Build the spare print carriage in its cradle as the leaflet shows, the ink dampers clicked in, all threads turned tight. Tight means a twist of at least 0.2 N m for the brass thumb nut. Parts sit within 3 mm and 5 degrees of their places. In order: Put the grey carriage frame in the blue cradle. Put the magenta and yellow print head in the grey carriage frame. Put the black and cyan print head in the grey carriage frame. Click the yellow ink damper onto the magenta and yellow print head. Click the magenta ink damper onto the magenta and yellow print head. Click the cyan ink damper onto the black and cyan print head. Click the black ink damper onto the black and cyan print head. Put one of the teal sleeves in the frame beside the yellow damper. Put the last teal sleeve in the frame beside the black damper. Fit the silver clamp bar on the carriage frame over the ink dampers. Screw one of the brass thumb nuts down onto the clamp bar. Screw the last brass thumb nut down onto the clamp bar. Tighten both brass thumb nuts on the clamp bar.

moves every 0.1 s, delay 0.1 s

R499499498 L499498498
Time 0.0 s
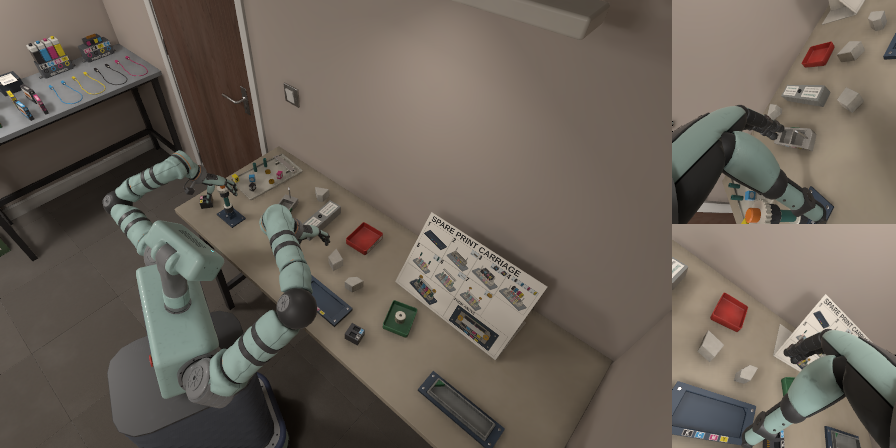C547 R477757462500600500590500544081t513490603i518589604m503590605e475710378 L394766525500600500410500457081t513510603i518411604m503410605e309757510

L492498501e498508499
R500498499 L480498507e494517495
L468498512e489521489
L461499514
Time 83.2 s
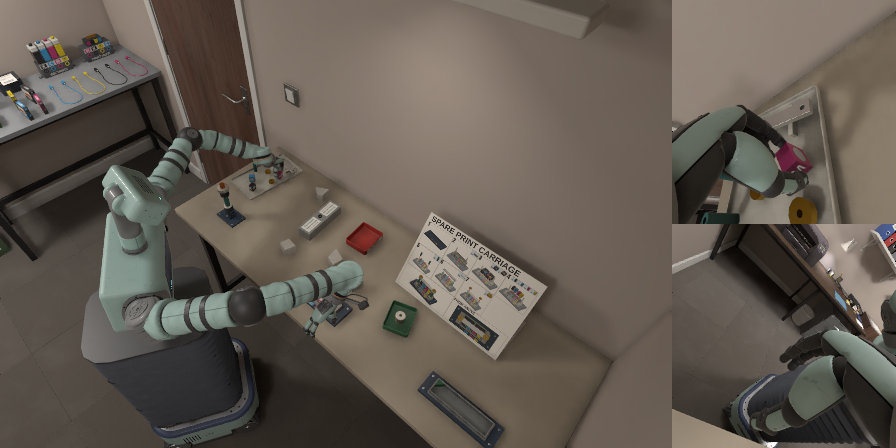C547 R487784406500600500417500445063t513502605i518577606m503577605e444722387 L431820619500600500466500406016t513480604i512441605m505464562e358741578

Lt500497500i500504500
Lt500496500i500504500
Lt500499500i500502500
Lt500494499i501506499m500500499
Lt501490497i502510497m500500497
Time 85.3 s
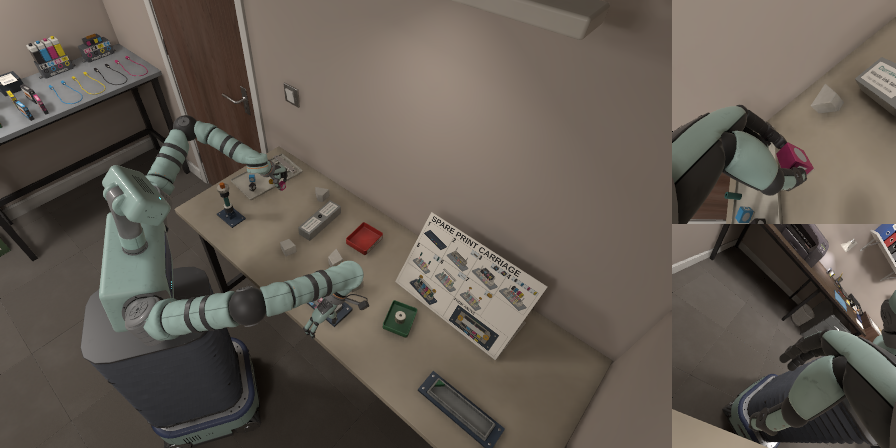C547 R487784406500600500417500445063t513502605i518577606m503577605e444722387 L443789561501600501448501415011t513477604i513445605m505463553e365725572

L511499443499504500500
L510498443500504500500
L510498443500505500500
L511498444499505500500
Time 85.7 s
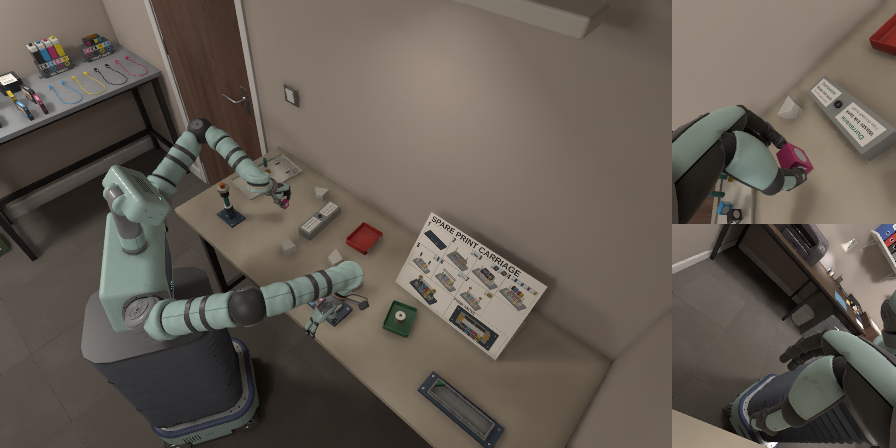C547 R487784406500600500417500445063t513502605i518577606m503577605e444722387 L448789535500600501442501418011t513477604i513445605m505463553e380722563

L510499444499504500500
L510499444499504500500t502488497m500499499
L510498444499504500500
L510498444500504500500
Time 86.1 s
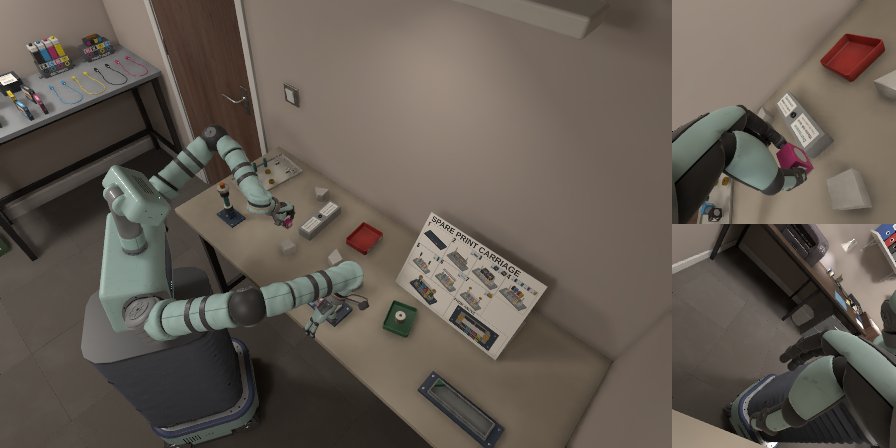C547 R487784406500600500417500445063t513502605i518577606m503577605e444722387 L453789510500600500438500422012t513477604i513445605m505462553e395721549

L511499445500505500500
L510500447499504499500
L508501451499504499500
L506505464
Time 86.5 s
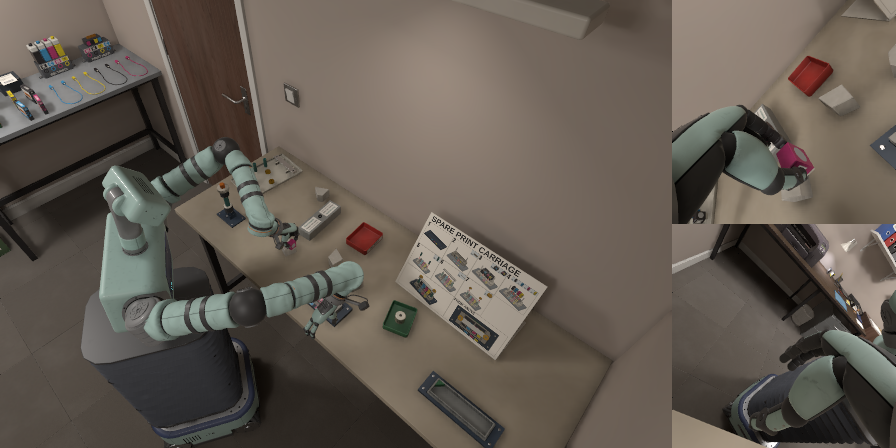C547 R487784406500600501417500445063t513502605i518577606m503577605e444722387 L458790486500600500433500426012t514477604i513445605m505462552e406721531

L503508478499502500500
L501505490
L499501498500501499500
hold
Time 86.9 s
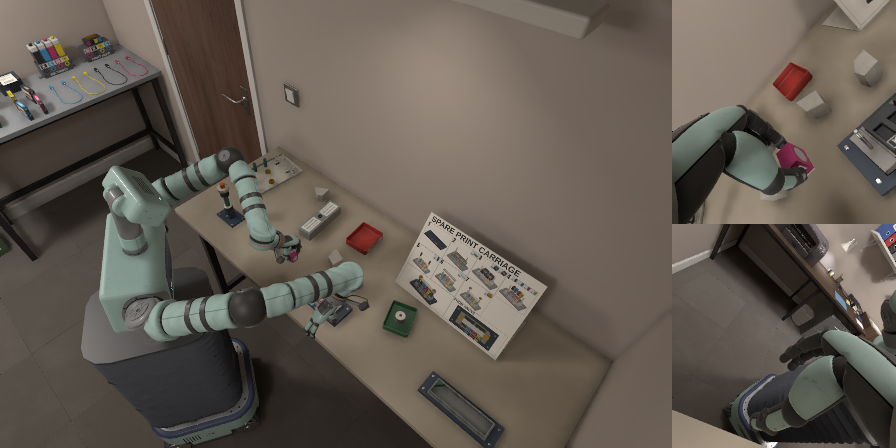C547 R487784406500600501417500445063t513502605i518577606m503577605e444722387 L459792480500600500431500427012t514477604i513445605m505462552e409723525

L499498501
B500499500
B504492500
B511480500
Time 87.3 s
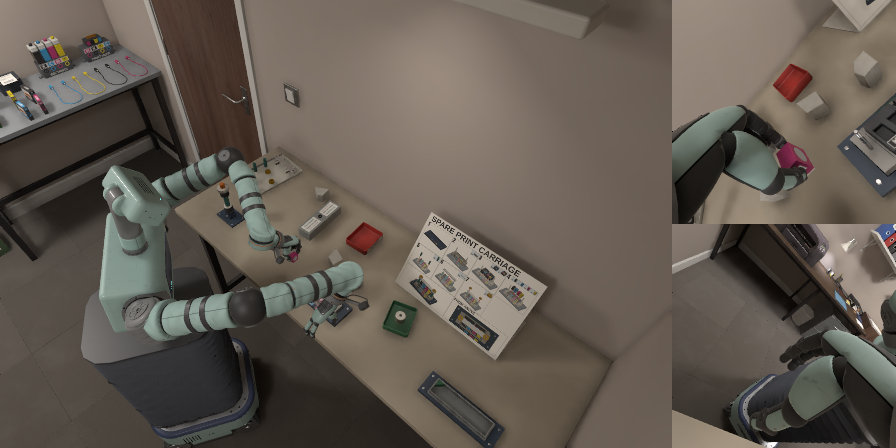C547 R487783406500600500417500445063t513502605i518577606m503577605e445722386 L459792480500600500431500427012t514477604i513445605m505462552e410723524

B519468500
B524458500
B526453501
B526454501
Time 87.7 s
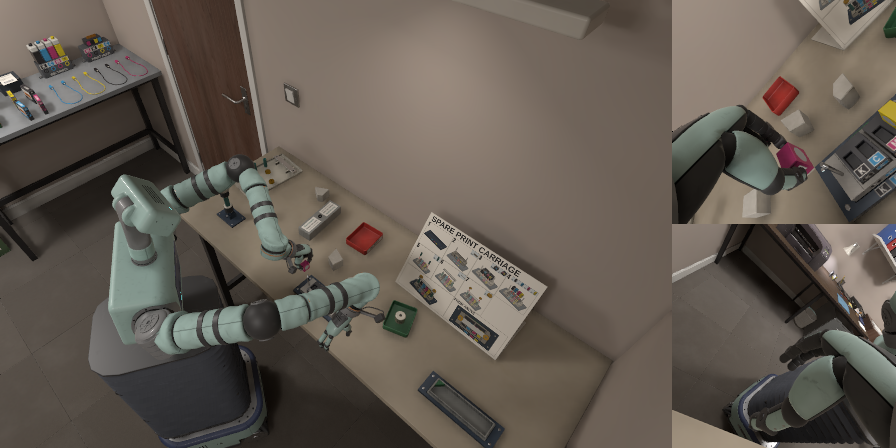C547 R503784391499600501417500444063t513502605i518577606m503577605e459722373 L475793465500600500431500427012t514477604i513445605m505462552e424724510

B522460500
B517469500
B510482500
hold
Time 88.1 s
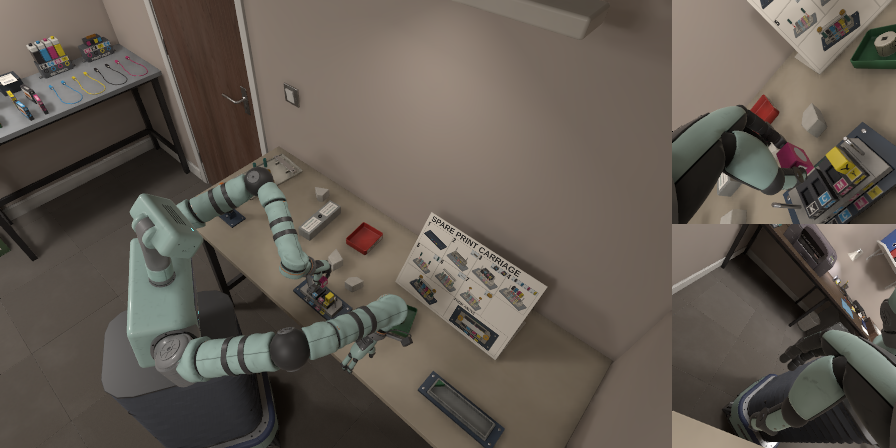C547 R514784379499600501417500444063t513502605i518577606m503577605e470721361 L486792453500600500431500427012t514477604i513445605m505462552e435723500

hold
hold
hold
hold
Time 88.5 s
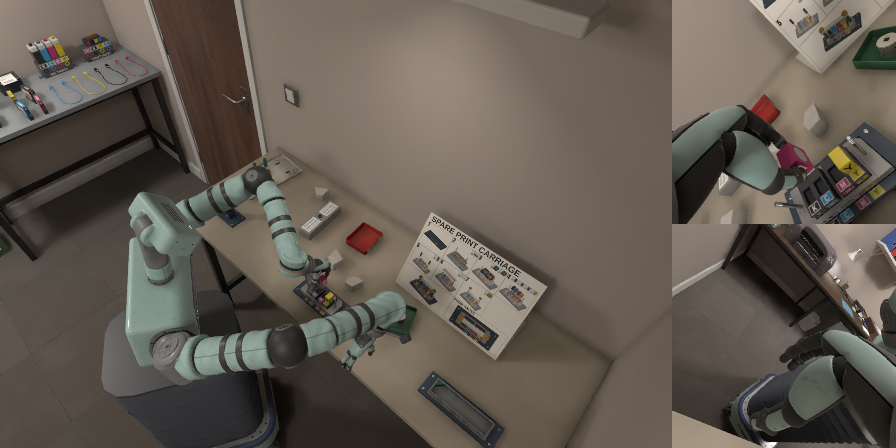C547 R513783381500600500417500444063t513502605i518577606m503577605e470721361 L485792455500600500431500427012t514477604i513445605m505462552e435723499

hold
hold
hold
hold
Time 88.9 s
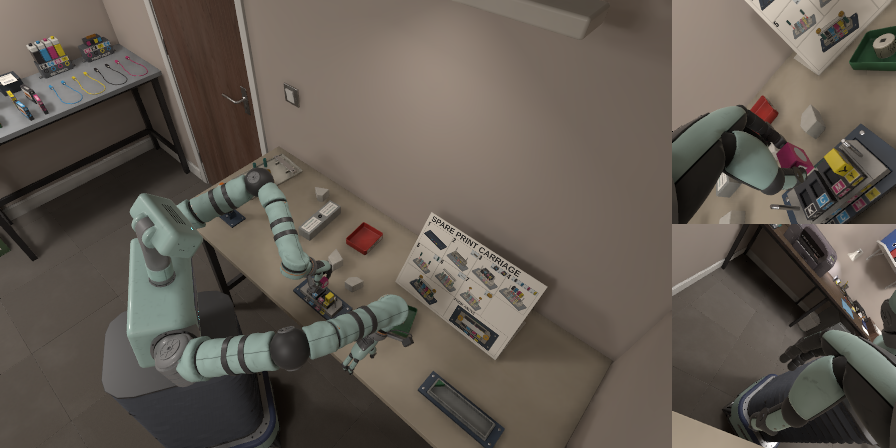C547 R514784380500600501417500445063t513502605i518577606m503577605e470722361 L486792454500600500431500427012t514477604i513445605m505462552e436723499

hold
L499508500
L500518501
L500524502
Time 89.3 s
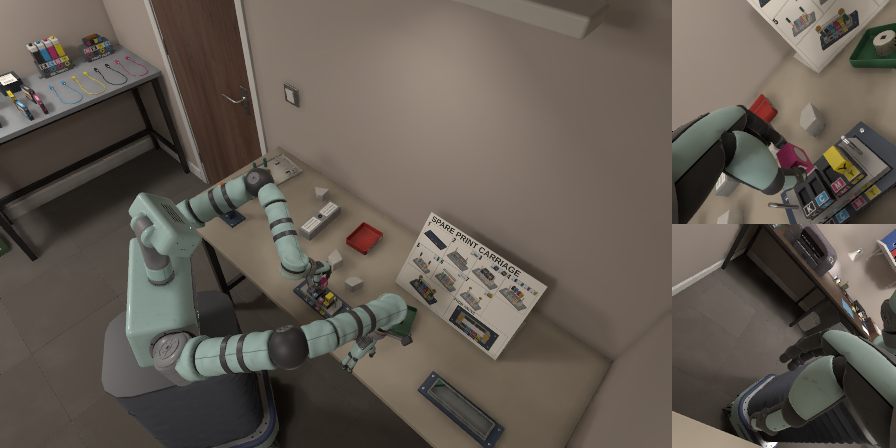C547 R514784380500600501417500444063t513502605i518577606m503577605e470722361 L486796454500600500431500427012t514477604i513445605m505462552e436726499

L499527502
L499524501
L499518501
L499508500
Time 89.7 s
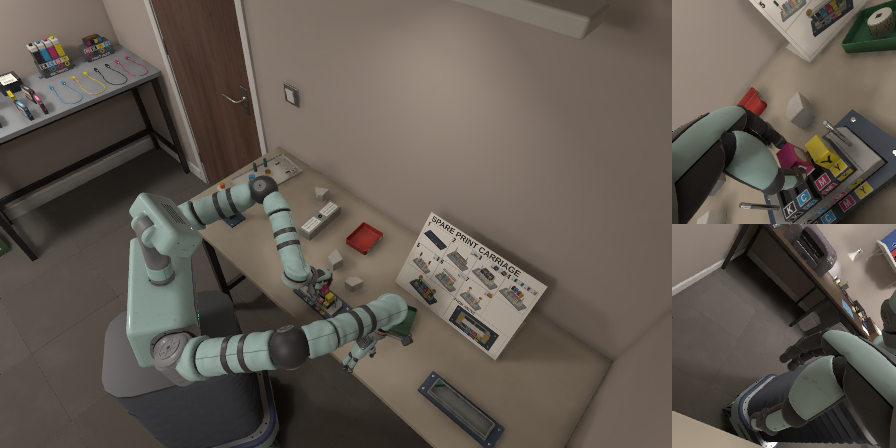C547 R514784380500600501417500444063t513502605i518577606m503577605e470722361 L486807455500600500431500427012t514477604i513445605m505462552e439732498

L498501500
hold
hold
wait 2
L499499501
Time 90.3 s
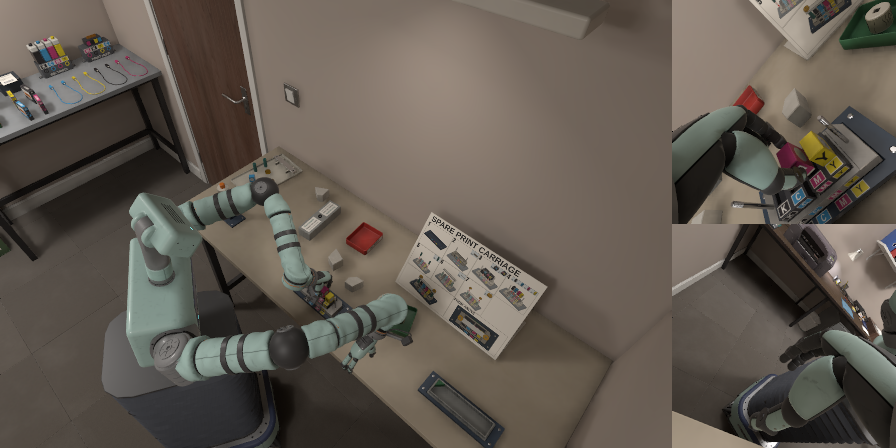C547 R514784380500600501417500444063t513502605i518577606m503577605e470722361 L486808455500600500431500427012t514477604i513445605m505462552e439733498

L499499502
hold
L498498501
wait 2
L499499500500500501500
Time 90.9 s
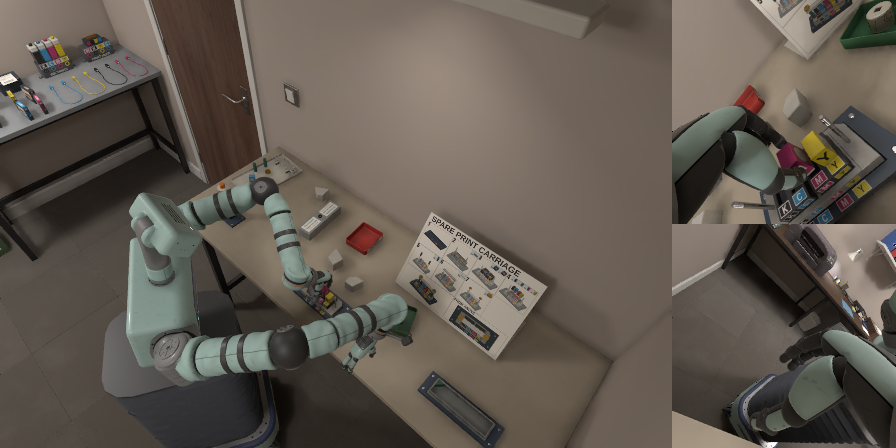C547 R514784380500600501417500444063t513502605i518577606m503577605e470722361 L486808455500600500431500427012t514477604i513445605m505462552e439733499

L499501500501500501500
L499502500
L499502500501500500500
L499503500
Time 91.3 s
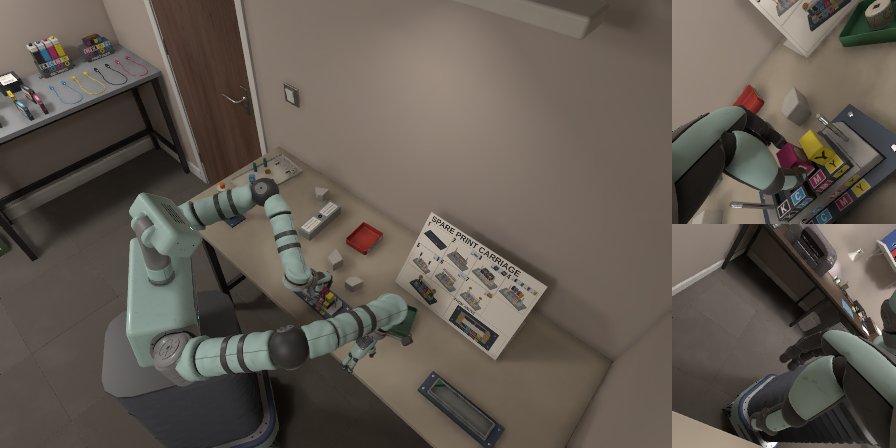C547 R514784380500600501417500444063t513502605i518577606m503577605e470722361 L486809455499600501431500427012t514477604i513445605m505462552e439733498

L499503500
L499503501
L498503501
L498502500
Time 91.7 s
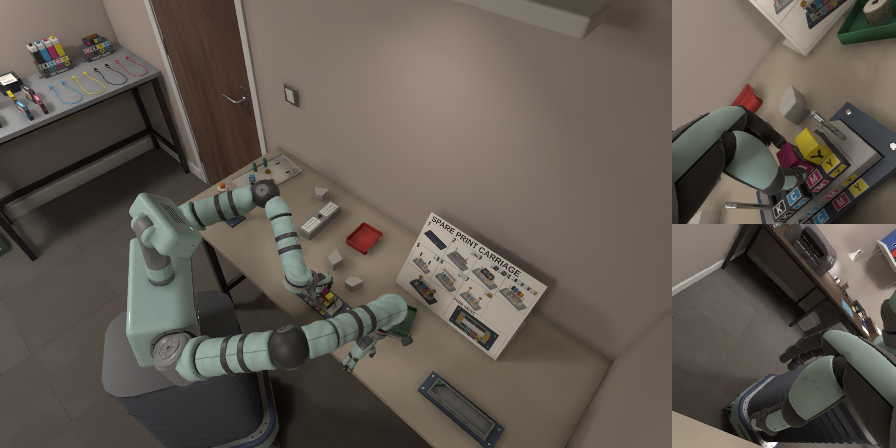C547 R514784380500600501417500444063t513502605i518577606m503577605e470722361 L486811455499600502431501427012t514477604i513445605m505462552e440735497

hold
hold
Lt503485496i502516495m500501501
L499502501t503473490i504527488
L499505501t505464482i507535480
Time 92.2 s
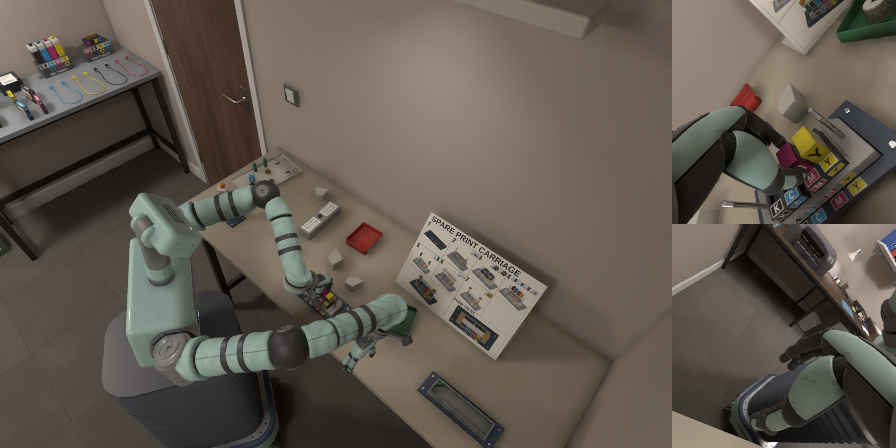C547 R514784380500600501417500444063t513502605i518577606m503577605e470722361 L486812455499600502431501427011t514477604i513445605m505462553e440735497

L499507501i507535480
L499508501t505463481i507535480
L499509501m500499499
L499510501t504464481
